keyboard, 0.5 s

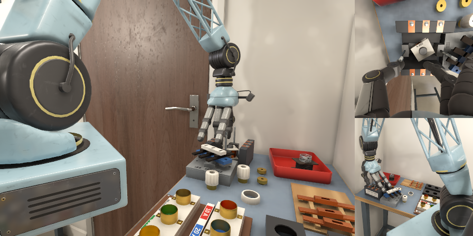R 171 180 693, 3 100 -4, -57 -2 -82, 48, tips 0 -37 176, 30 124 157, 0 35 178, -30 124 158. Camera 264, 0 17 99, 100 0 0

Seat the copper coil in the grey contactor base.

> f15
